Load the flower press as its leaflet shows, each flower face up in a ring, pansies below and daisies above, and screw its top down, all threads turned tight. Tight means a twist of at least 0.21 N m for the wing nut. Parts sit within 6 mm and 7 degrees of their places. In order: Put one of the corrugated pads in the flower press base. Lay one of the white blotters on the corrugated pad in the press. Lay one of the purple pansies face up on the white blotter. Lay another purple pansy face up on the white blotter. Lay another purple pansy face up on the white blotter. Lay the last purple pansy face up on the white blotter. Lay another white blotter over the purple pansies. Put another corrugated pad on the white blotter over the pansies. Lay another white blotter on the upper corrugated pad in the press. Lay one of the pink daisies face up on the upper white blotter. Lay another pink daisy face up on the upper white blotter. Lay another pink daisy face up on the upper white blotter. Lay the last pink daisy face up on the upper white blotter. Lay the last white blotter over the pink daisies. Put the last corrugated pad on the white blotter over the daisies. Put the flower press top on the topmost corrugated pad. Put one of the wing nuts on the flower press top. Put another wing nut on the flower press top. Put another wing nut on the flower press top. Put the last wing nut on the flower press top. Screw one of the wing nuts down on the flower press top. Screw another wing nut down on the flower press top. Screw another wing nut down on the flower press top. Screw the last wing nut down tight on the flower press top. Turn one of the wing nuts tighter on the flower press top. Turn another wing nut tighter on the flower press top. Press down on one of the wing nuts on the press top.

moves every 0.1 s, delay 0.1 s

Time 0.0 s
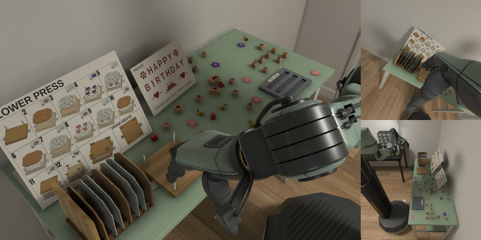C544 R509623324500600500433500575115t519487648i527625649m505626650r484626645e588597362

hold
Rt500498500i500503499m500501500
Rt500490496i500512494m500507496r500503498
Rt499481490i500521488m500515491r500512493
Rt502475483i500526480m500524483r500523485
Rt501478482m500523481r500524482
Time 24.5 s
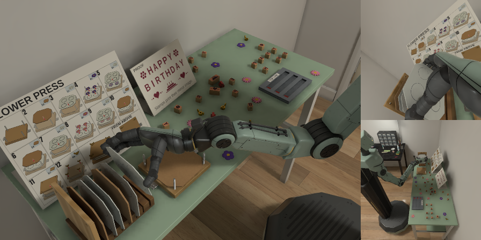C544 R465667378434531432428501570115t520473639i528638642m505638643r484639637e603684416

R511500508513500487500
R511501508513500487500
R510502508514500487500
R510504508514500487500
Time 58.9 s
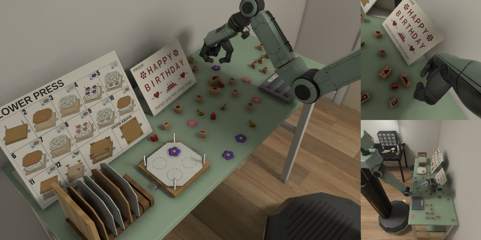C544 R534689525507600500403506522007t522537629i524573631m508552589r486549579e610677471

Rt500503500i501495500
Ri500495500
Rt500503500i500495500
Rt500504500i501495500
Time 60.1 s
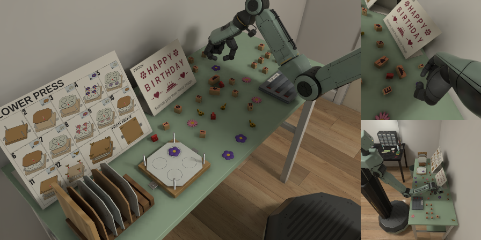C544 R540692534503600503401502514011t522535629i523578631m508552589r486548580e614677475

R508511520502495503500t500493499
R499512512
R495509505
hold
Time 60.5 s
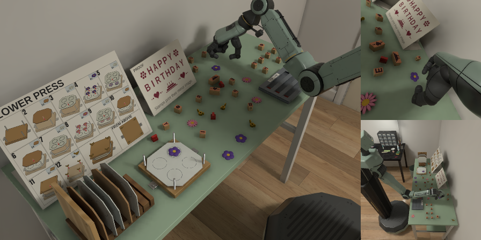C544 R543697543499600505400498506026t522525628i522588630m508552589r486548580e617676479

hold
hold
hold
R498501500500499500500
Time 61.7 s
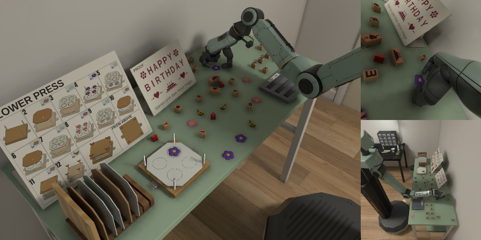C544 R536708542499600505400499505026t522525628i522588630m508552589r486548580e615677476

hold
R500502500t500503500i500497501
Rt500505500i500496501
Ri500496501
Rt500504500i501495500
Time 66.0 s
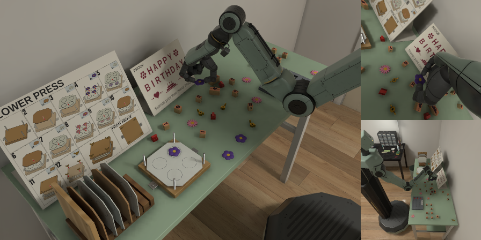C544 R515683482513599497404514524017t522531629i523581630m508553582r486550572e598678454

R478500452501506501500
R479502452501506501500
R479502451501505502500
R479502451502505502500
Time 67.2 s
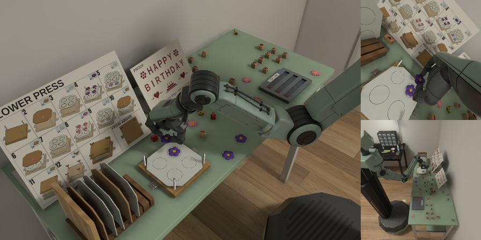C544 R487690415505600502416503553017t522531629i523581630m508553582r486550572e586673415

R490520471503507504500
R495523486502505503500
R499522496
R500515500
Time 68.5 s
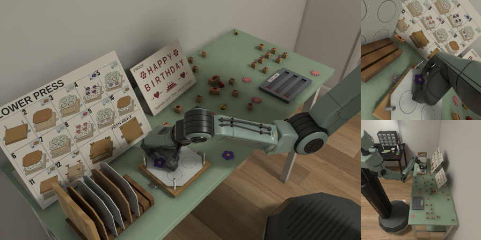C544 R484701407502600505420498560018t523530629i523581631m508553582r486550572e588674411

Rt500496500i500505500m500500503r500499503
Rt499495500i499506500m500499505r500499505
Rm500499506r500499506
Rm500500505
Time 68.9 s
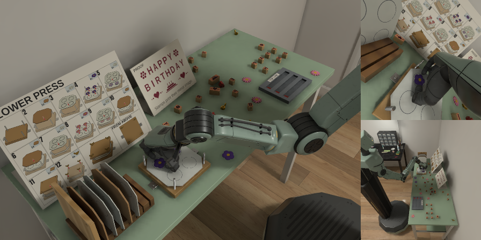C544 R484701407502600505420498560024t522526629i522586631m508552585r486549576e588674411

Rt500499500
R501494500r500500501
R503485500r500500501
R513479501
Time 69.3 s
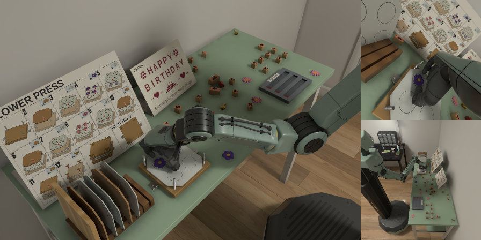C544 R484698407501600505420498560027t522524629i522588631m508553589r486548579e588673410

R529479503500499500500
R542483504
R547486505500499500500
R549489506
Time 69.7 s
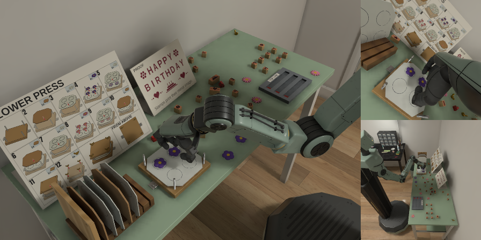C544 R498691408500600504419497559027t522524629i522588631m508553589r486548580e594678411

R550494506500499499500
R550500507
R550505508500499498500
R549509508500498498500
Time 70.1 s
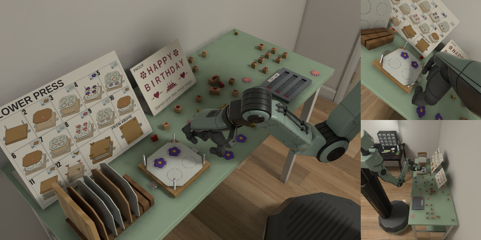C544 R522689412499600504418497557027t522524629i522588631m508553589r486548580e612688415

R548512508501498498500
R545512508
R539510507501498498500
R527510507
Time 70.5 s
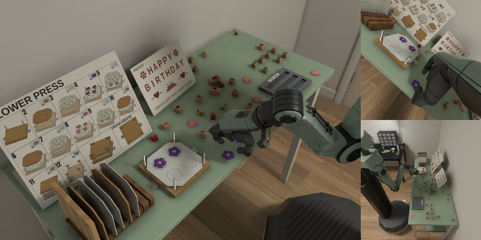C544 R539693415500600505417497556027t522524629i522588631m508553589r486548580e626693419

R511512508500499499500
R500511507
hold
hold
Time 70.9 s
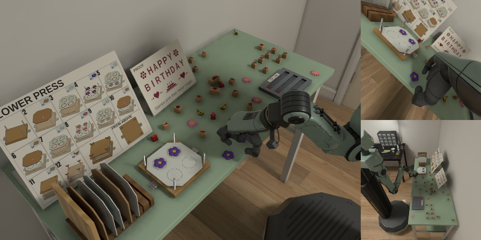C544 R544698418501600505416498554027t522524629i522588631m508553589r486548580e634695422

hold
hold
hold
R492506504
R484511507
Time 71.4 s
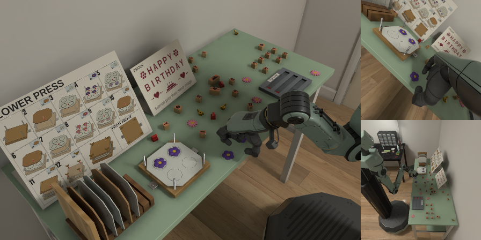C544 R543698418501600505416498554027t522524629i522588631m508553589r486548580e634695422

R485516506
R489519504
R495519502
R499515501
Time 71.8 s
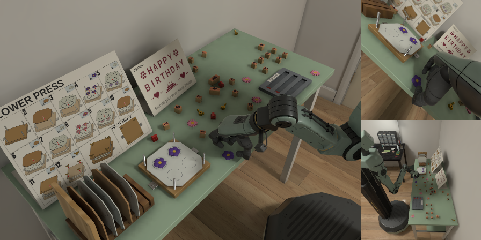C544 R538704420502600505416499554027t522524629i522588631m508553589r486548580e634695423

R501508500
hold
hold
Rt500502500i500499500
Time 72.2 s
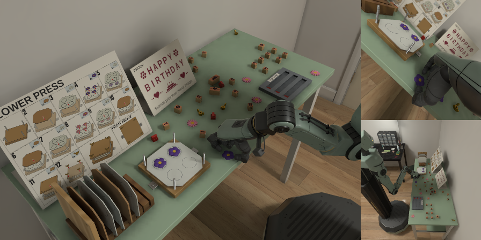C544 R537708420501600505416498554027t522524629i522588630m508553589r486548580e636696423

Rt501505500i501495500
hold
Rt500504500
Rt500503500i500496500
Ri500496501
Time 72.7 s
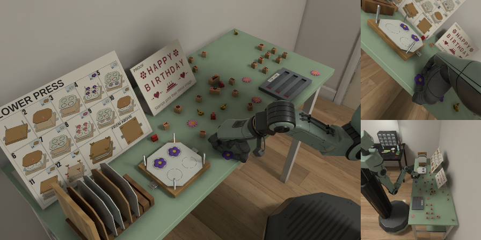C544 R537708420501600505416498554020t522529628i523583630m508553589r486548580e636696423

Rt500502500i500496501
Rt500498500i500500501
Rt500501499i500499499m500500499r500500498
Rm500500496r500500496
Rt500503500i500498500
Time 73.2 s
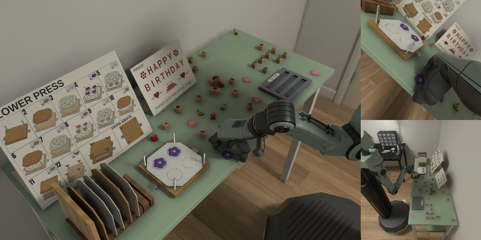C544 R537708420501600505416498554018t522529628i523580630m508553589r486548579e636696423

Rt500502500m500500496r500500496
Rm500500496r500501497
hold
hold
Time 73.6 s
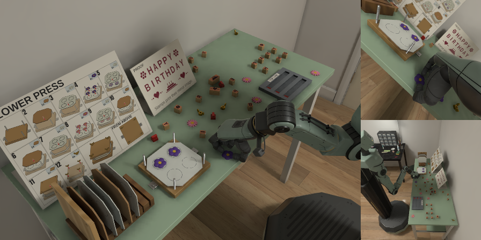C544 R537708420501600505416498554017t522531629i523581630m508553582r486549573e636696423

hold
R500501500
R500499500
R500496500
R500492500m500500499r500500499
R501489500t500502500i501496499
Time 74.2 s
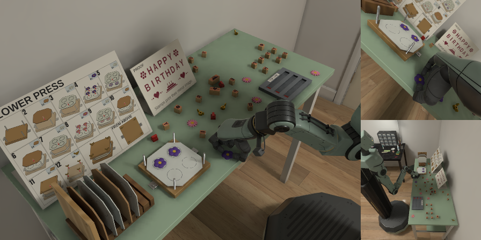C544 R537707420501600505416498554017t522531629i523580631m508553582r486549573e635696423

R501486500t500502499
R500485500
R499487500
R500492500
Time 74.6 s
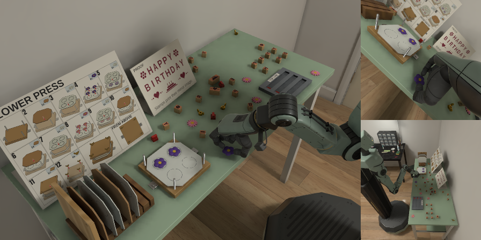C544 R537701420501600505416498554016t522531629i523580631m508553581r486549572e631695422

R500496500
hold
hold
hold
R490492496
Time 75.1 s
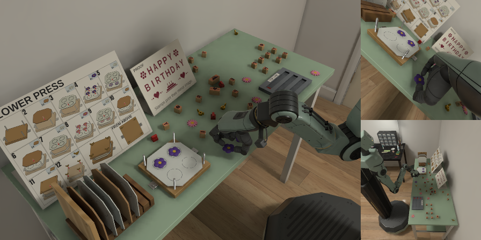C544 R537699420501600505416498554016t522531629i523580631m508553581r486549572e631695422

R479483490500501500500
R470477485500502500500
R464475482499502501500
R460479480499502501500
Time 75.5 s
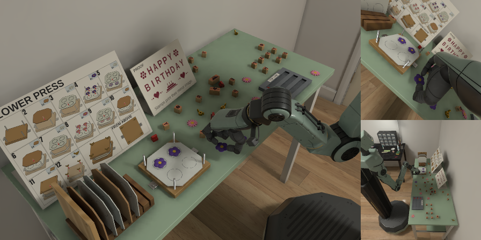C544 R529693416501600505417498555016t522531629i523580631m508553581r486549572e620692418

R459487478500502501500
R458498475500502501500
R459507474500502500500
R460513475
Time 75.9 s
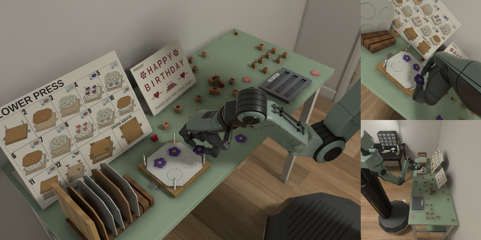C544 R509688405501600505419498558016t522531629i523580631m508553581r486549572e599681409

R464516478500501501500
R476521485500501501500
R488524492500501501500
R496522497
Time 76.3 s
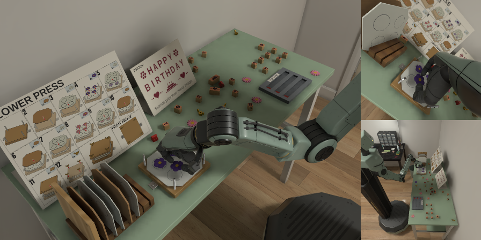C544 R496694397502600505420499560016t522531629i523580631m508553581r486549572e594677406

R500516500
R501509501
hold
hold
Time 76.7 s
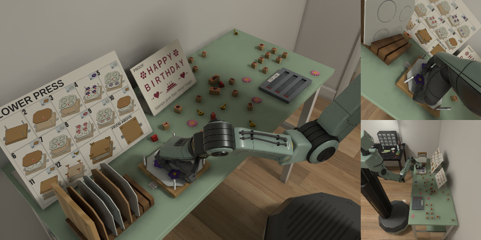C544 R495701396502600505420498560016t522531629i523580631m508553581r486549572e596678406

Rt500501500i500497499
Ri500499500
Rt500499500i500501500
hold
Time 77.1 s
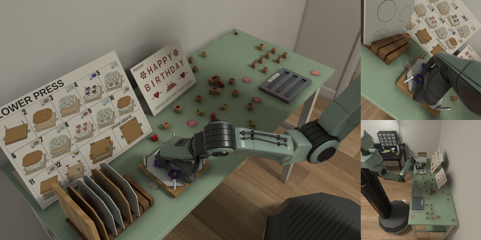C544 R495701396501600505420498560016t522531629i523580631m508553581r486549572e596678406

Rt500498500i500502500
hold
Rt500497500i499504500m500500502r500500502
Rt500494500i499506500m500500505r500499504
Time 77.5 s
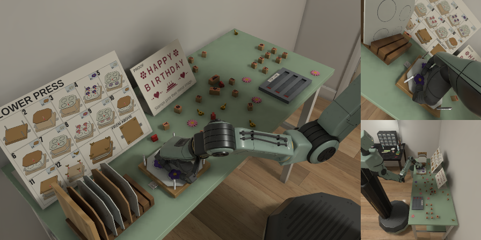C544 R495701396501600505420498560019t522529629i523582631m508553581r486549572e596678406

Rt500496500m500500506r500499505
Rm500500505r500499505
R500498500i500501499m499500504
R504490502
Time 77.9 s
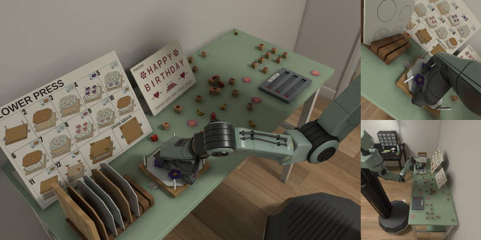C544 R495701396501600505420498560027t522525629i522588631m508553588r486548578e596678406

R510483505500499500500r500500501
R526485513
R541491521500498500500
R548496526
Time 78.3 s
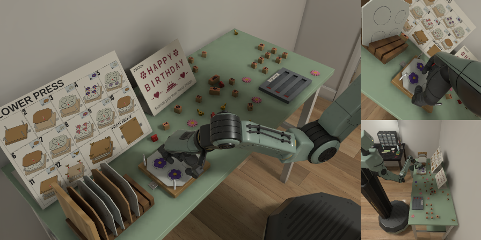C544 R503696400501600505419498559027t522525629i522588630m507553589r486548580e602683410

R548498528500499499500
R547500530500498498500
R546501531500498498500
R546501531500498498500
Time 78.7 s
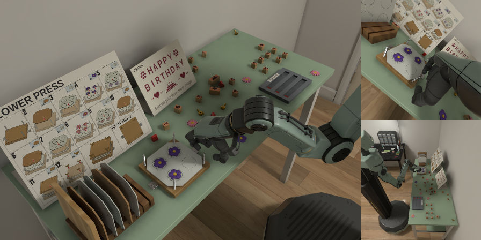C544 R524694413500600505418498557027t522525629i522588630m507553589r486548580e618691418

R547502531501497498500
R547502531501497499500
R546502530501497499500
R542502527501497499500
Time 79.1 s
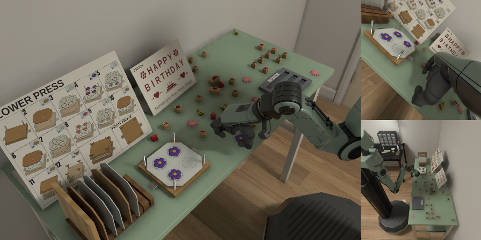C544 R542695425501600505416498554027t522525629i522588630m507553589r486548580e632695423

R536502523500497499500
R521506517500497499500
R506510511
R499507505
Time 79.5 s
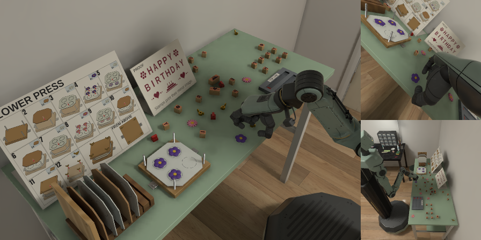C544 R557696435500600505413498549027t522525629i522588630m507553589r486548580e648697427

R499502502500500500500
hold
hold
hold
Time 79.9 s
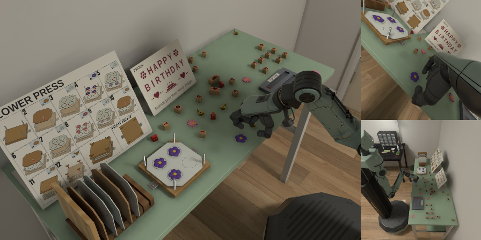C544 R556698436501600505413498549027t522525629i522588630m507553589r486548580e650697427

hold
R491505503
R483511505
R484517505
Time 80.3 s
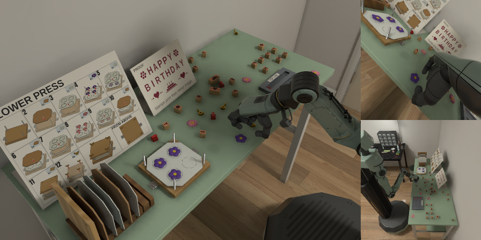C544 R553700437501600505413498549027t522525629i522588630m507553589r486548580e648697427

R490520504
R496518502
R500514500
R501508500
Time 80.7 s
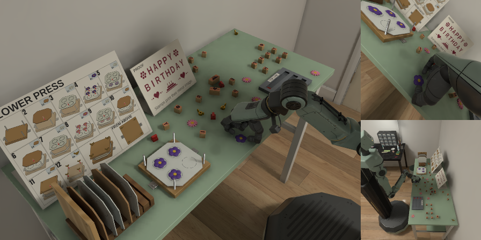C544 R550708438501600505413499549027t522525629i522588630m507553589r486548580e650697427

hold
R500502500
hold
Rt500502500i500499501
R500501500t500505500i500496501
hold
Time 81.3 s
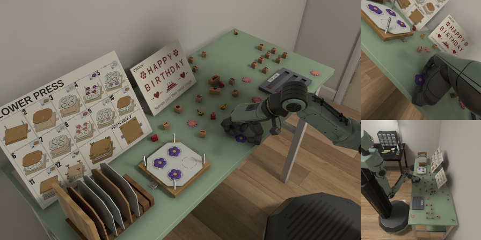C544 R550708438501600505413498549026t522525629i522588630m507553589r486548580e651697427

Rt500504500i501495500
Ri501495500
Rt500502500i501495500
Ri500495500
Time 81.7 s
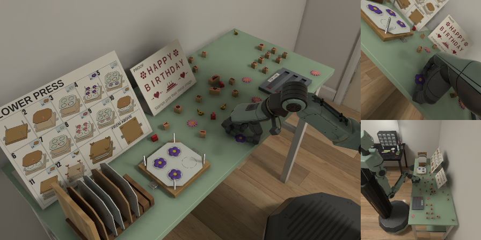C544 R550708438500600505413498549018t522530629i523581630m507553589r486548580e651697427

Ri499500500
R500500500t500500499i500499499m500500499r500500499
R500498500i500498499m501500496r500500497
R500496500t500502499i500497499r500500496
R500492500m500500496
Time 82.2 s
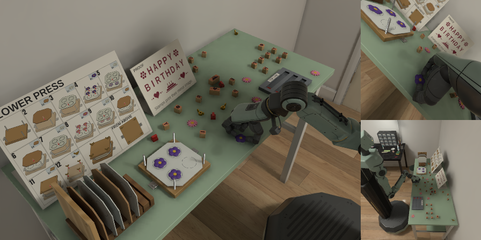C544 R550707438501600505413498549017t522530628i523580630m508553587r486548578e651697427

R500488500m500500496r500500497
R500485500r500501497
R500485500m500500497
R500488500r500501498
